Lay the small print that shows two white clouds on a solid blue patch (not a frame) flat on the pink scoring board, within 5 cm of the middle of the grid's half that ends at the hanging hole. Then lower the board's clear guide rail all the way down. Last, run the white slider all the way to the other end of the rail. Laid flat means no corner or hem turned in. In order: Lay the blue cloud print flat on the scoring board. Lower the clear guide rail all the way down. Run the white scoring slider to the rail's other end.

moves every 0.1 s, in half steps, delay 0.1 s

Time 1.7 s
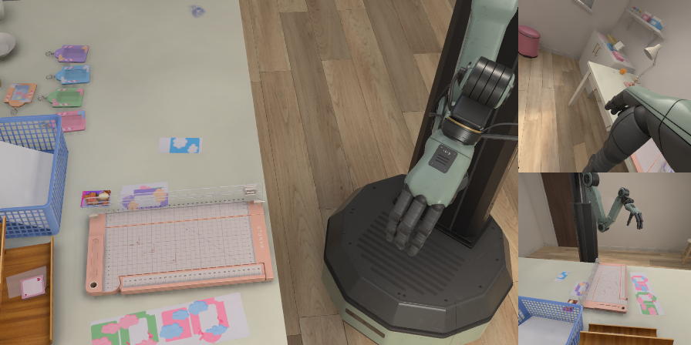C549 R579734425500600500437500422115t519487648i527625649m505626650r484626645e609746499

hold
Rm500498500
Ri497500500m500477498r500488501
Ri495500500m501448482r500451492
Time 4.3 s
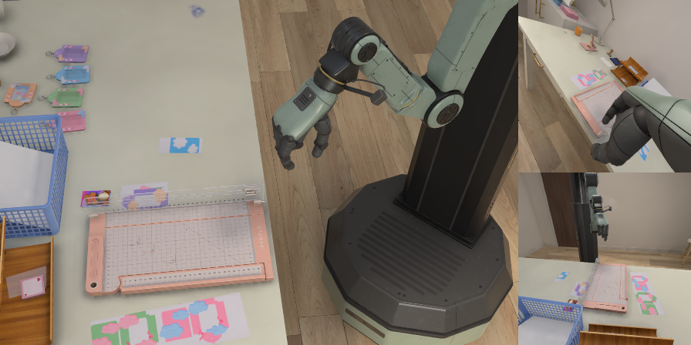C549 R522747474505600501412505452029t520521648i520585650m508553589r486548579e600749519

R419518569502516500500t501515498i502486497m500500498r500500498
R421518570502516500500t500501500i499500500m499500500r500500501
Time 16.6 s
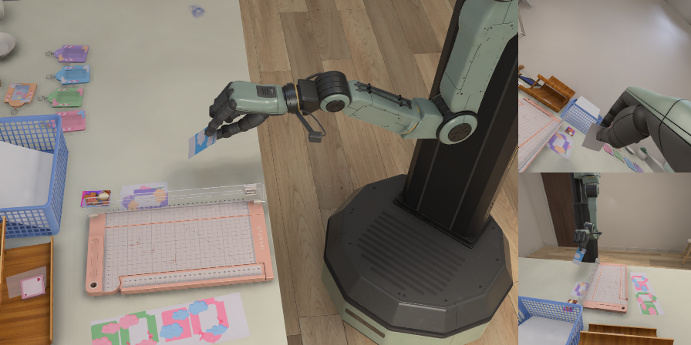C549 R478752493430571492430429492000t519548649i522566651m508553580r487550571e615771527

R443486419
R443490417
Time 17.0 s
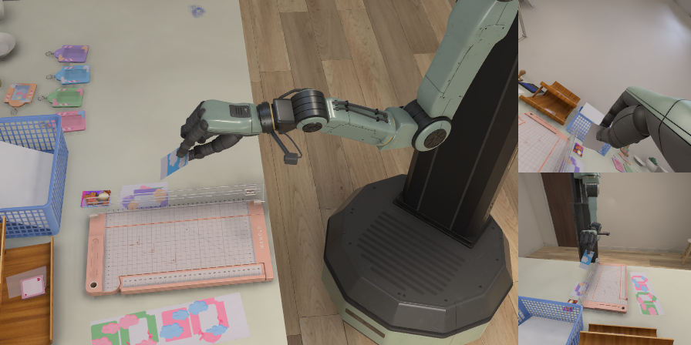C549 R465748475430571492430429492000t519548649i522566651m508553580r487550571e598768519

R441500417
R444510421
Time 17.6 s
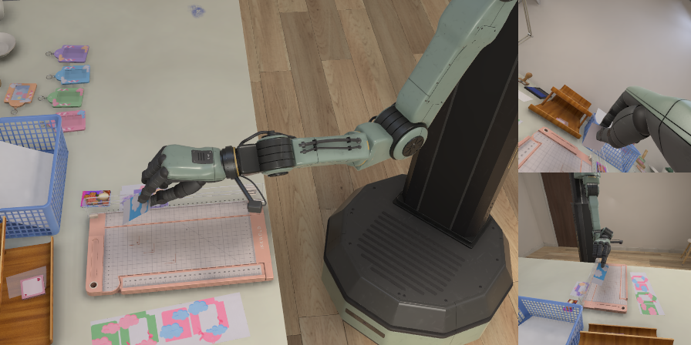C549 R448757452430571492430429492000t519548649i522566651m508553580r487550571e581761506

R498574502
R499558504
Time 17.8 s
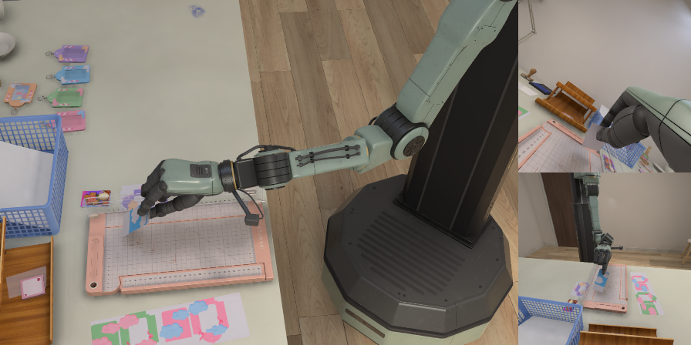C549 R448764451430571492430429492000t519548649i522566651m508553580r487550571e581762506

R500550502
R498546502
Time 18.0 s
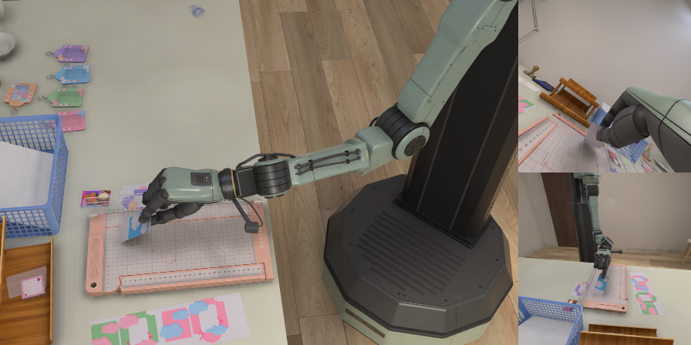C549 R448772451430571492430429492000t519548649i522566651m508553580r487550571e582762507

R498538502
R500528500
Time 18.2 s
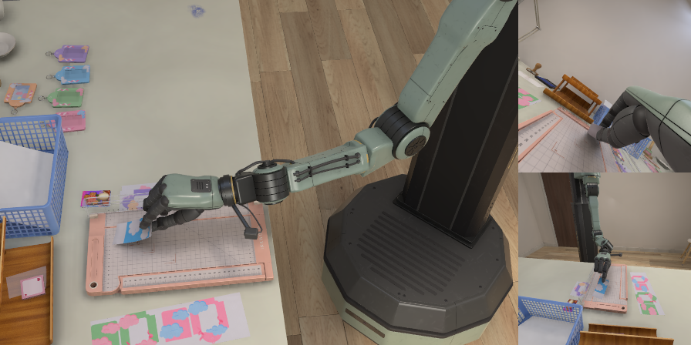C549 R447776451430571492430429492000t519548649i522566651m508553580r487550571e582762507

R500514500
hold
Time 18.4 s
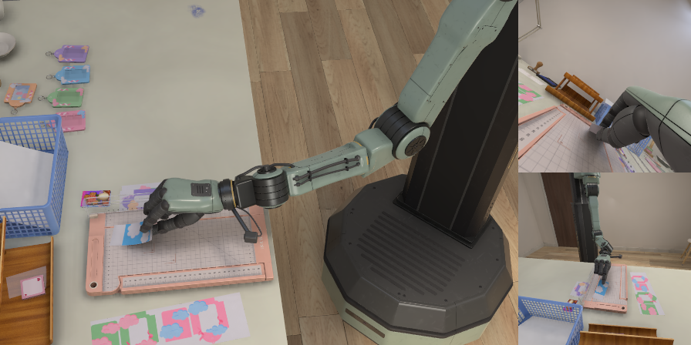C549 R447779451430571492430429492000t519548649i522566651m508553580r487550571e582762507

hold
R504500501
R508500501t500503499i501495499m500500501r500499501
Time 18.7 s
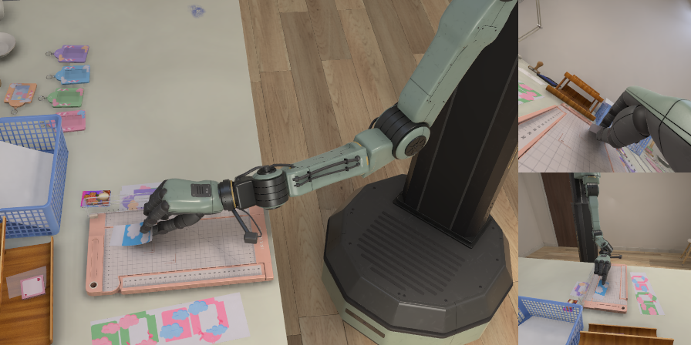C549 R447779451430571492430429492000t519548649i522566651m508553580r487550571e582762507

R514500502t500492500i499506500m500500505r500499505
R522498503t500482499i498516499m500500507r500498508
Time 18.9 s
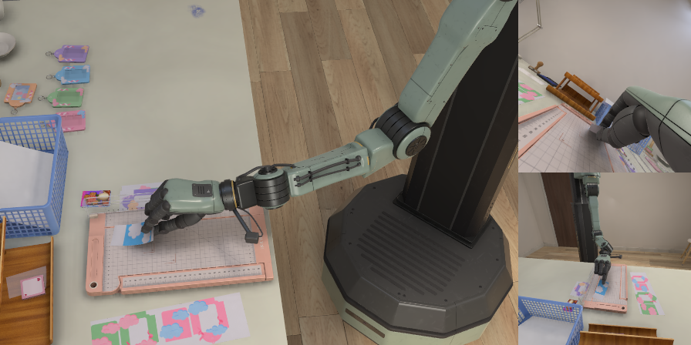C549 R448779451430571492430429492000t519548649i522566651m508553580r487550571e583763507

R536492505t500480499i497521499m500500507r500499507
R546486506498498500500i498515499m500499504
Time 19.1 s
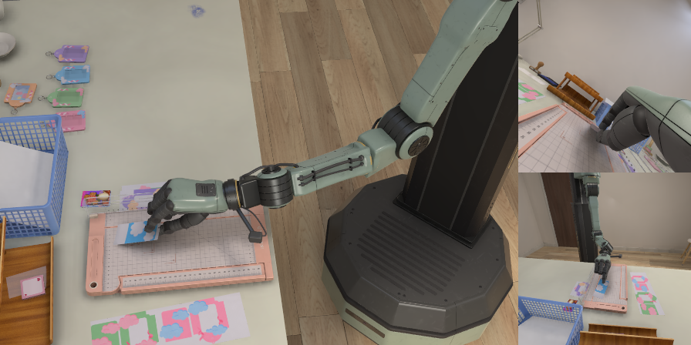C549 R450779452430571492430429492000t519542649i521570651m508552584r487549575e585763508

R537476509495498493500t500493500m500500503r500500502
R527468512490496484500
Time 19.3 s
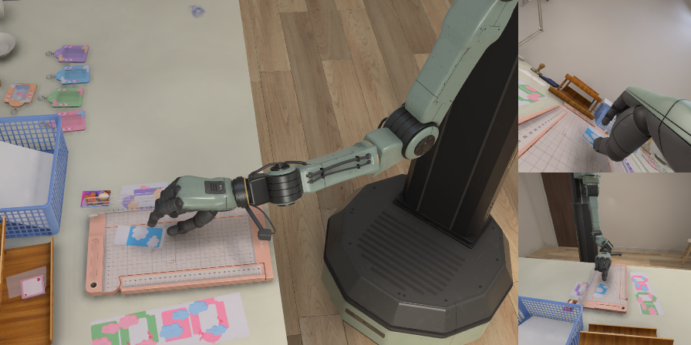C549 R455778453430571491430429492020t519529648i520584650m508552588r487548579e589765510

R522466513489494480500
R528460518485492480500
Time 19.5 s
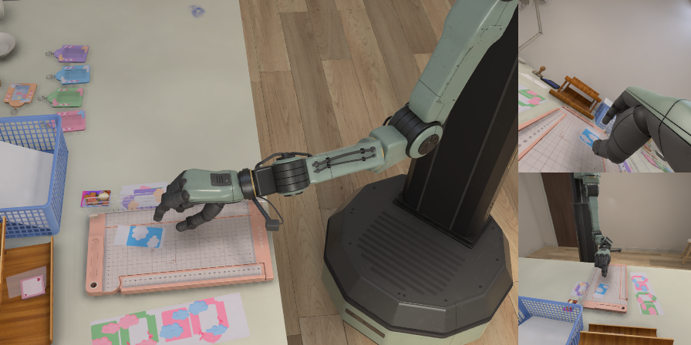C549 R459774454434574487426433493022t519527649i520585650m508552589r487548580e591766512

R535452523483492477500
R542458532484492473500
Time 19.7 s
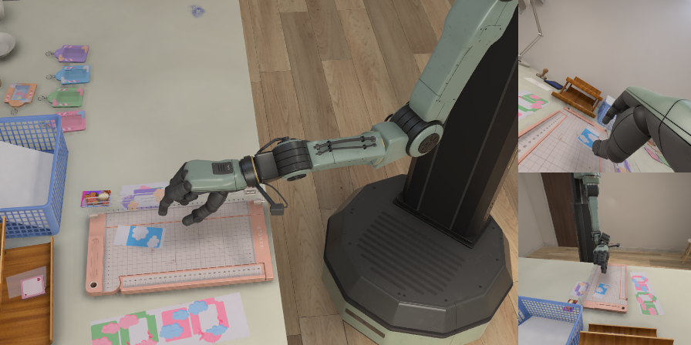C549 R462770455441578481421439495023t519527649i520585650m508552589r487548580e592766513

R545472541482490471500
R548484549480490471500
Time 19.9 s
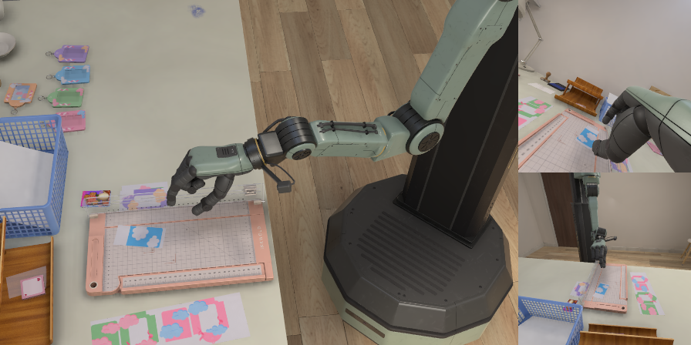C549 R467765459449582474416446496023t519527649i520585650m508552589r487548580e592767515

R552492560480490471500
R557500567482490471500
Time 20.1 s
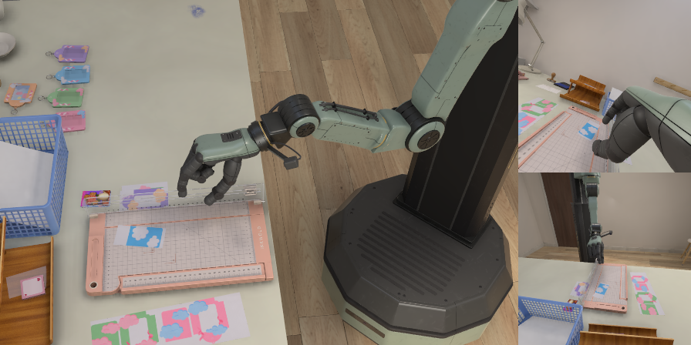C549 R473763463459585466411456496023t519527649i520585650m508552589r487548580e594768518

R559500569482492471500
R559502567480492469500
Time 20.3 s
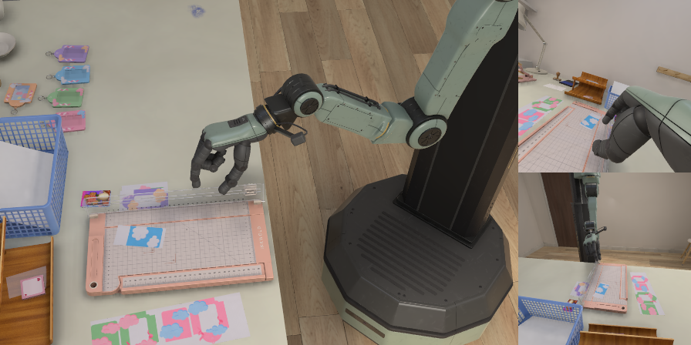C549 R480763470470586458407465495023t519527649i520585650m508552589r487548580e596768521

R556504564480490469500
R547518555482490471500
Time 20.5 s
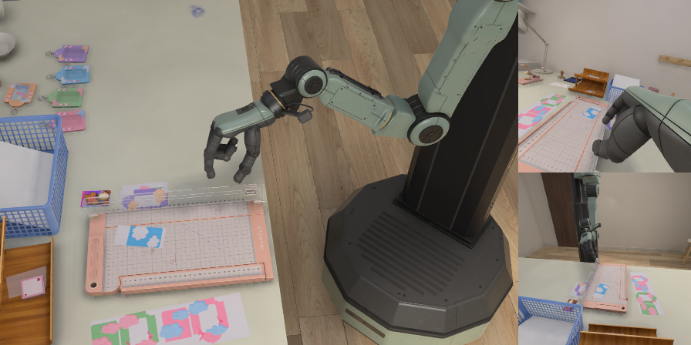C549 R487763477481585451403475494023t519527649i520585650m508552589r487548580e599769524

R537534540482492471500
R525546522484494473500
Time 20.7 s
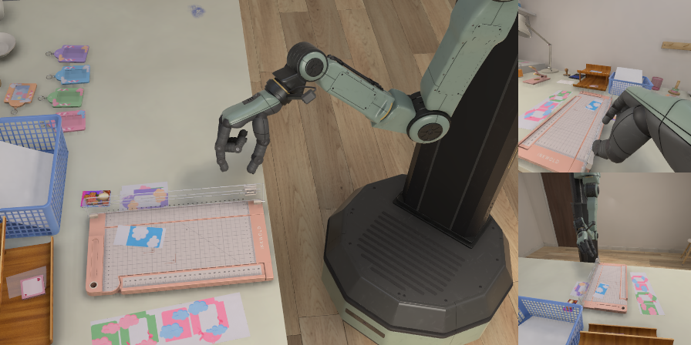C549 R493764483492583444402484492023t519527649i520585650m508552589r487548580e600769526

R513550508487494478500
R506536501492496485500
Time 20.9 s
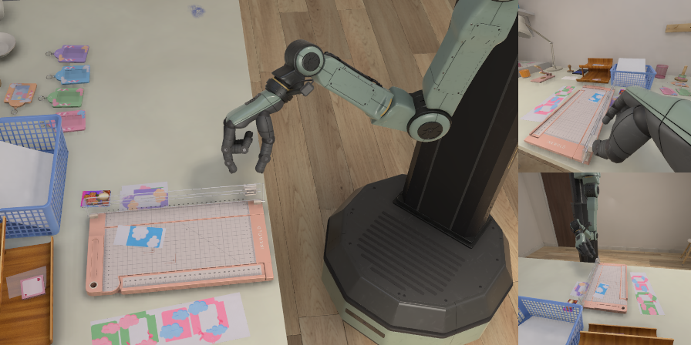C549 R497769486501579439401494490023t519527649i520585650m508552589r487548580e601769527

R502516500
R500504500500500498500
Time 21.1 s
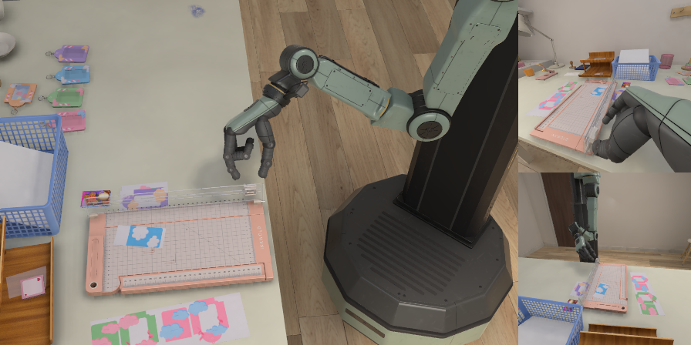C549 R498773486507577436401499488023t519527649i520585650m508552589r487548580e601769528

hold
hold
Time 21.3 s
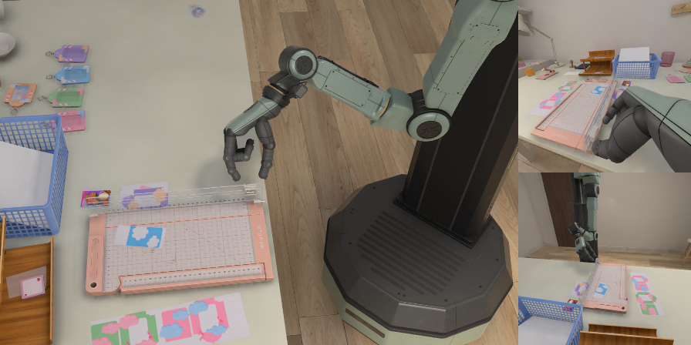C549 R498774486508576436401500488023t519527649i520585650m508552589r487548580e601769528

R502512488
R503524478
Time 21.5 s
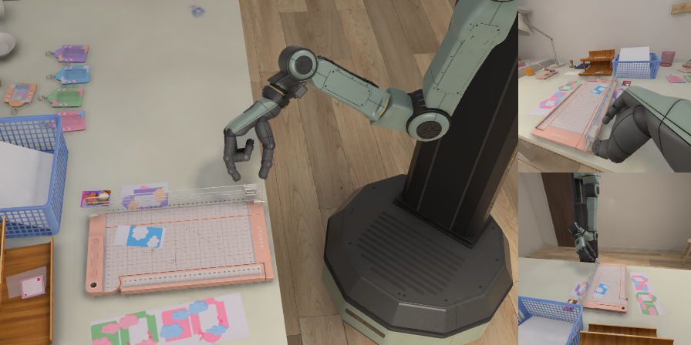C549 R498774486508576436401500488023t519527649i520585650m508552589r487548580e601769528

R503524480
R502516486
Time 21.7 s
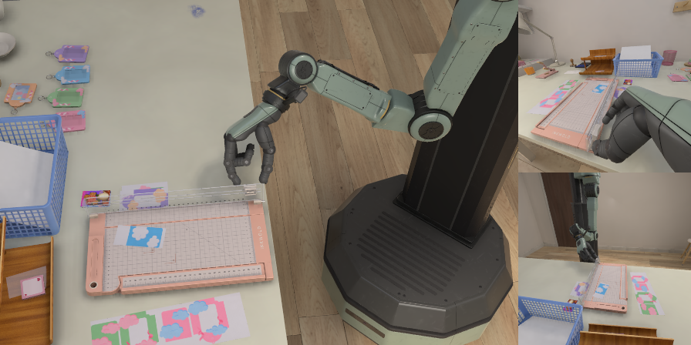C549 R498776483508577436401500488023t519527649i520585650m508552589r487548580e602770527

R501510492
hold
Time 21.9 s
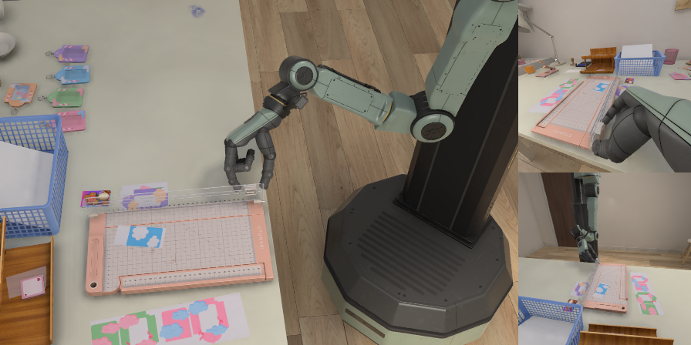C549 R498778482508577436401500488023t519527649i520585650m508552589r487548580e603770527

hold
hold
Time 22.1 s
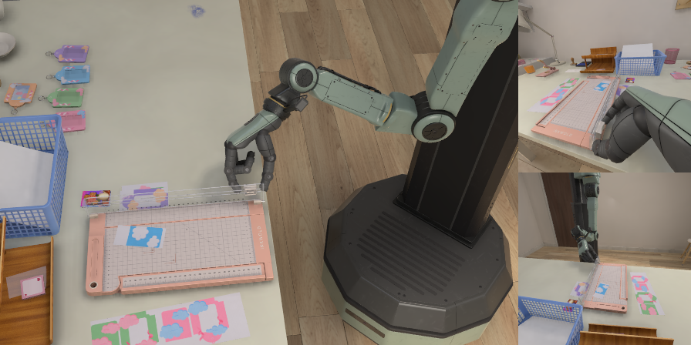C549 R498779481508577436401500488023t519527649i520585650m508552589r487548580e603770527

Rt500504500i500497500
Rt500506500i500496500
hold
Rt500505500i501495500
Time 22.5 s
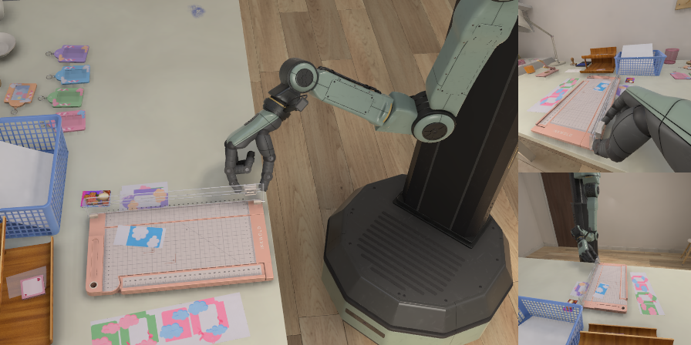C549 R498779481508577436401500488019t519530649i520583650m508552589r487548580e603770527

Rt500504500i501496500
Rt500504500i501496500
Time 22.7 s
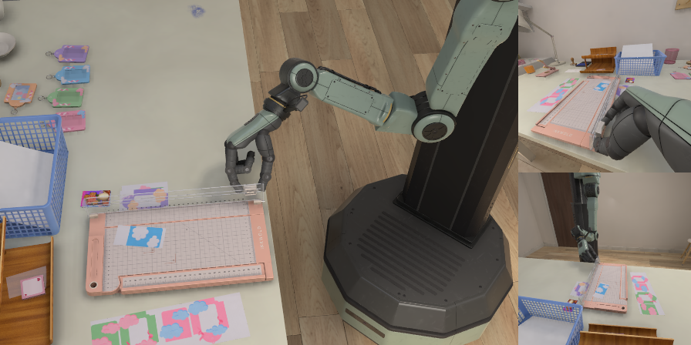C549 R498779481508577436401500488015t520533649i520581650m508552589r487548580e603770527

Rt500504500i500501500
Rt500501499i500498499
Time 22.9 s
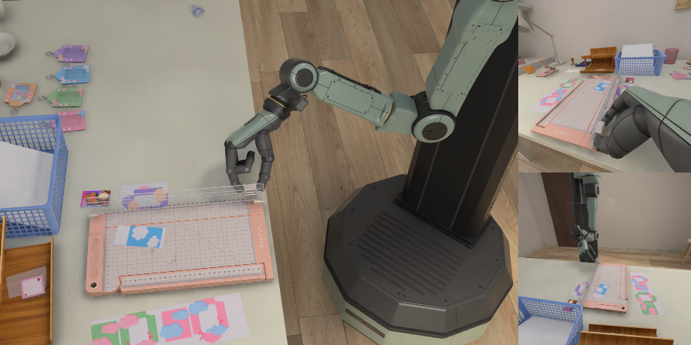C549 R498779481508577436401500488012t520535649i521580650m508552589r487548580e603770527

Rt500502499i500496499m500500497r500500497
Rt500502499i500494499m500499496r500500496
hold
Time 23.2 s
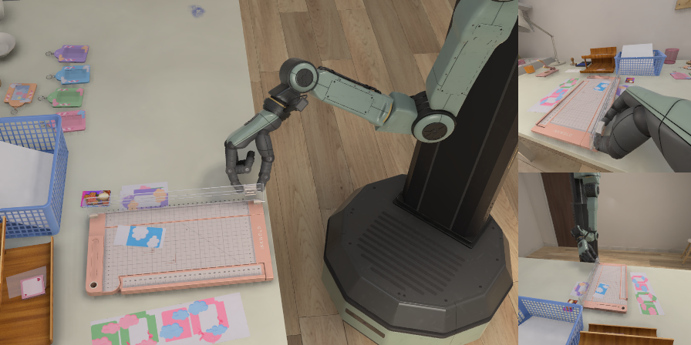C549 R498779481508577436401500488012t520535648i521580650m508553588r487548578e603770527

Rt500503499m500500496r500500497
Rr500501497
